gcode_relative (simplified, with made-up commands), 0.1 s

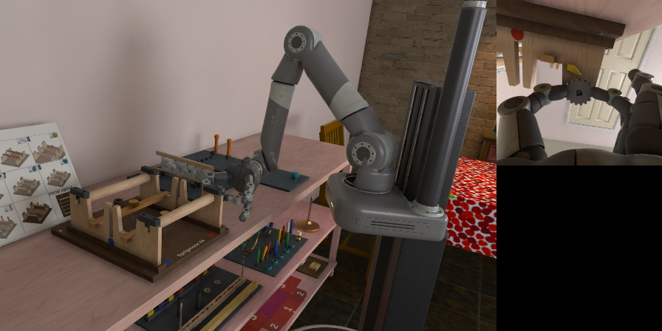R 493 80 109, 47 87 -17, -88 45 -13, 41, tips 0 -33 158, 30 95 176, 0 31 160, -30 95 176. Base. Camera 374 1137 543, 4 -95 -30, -99 -6 9

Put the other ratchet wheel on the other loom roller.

G91 G1 X1.5 Y2.2 Z-0.2 A0.0 B0.0 C0.0 S25.7
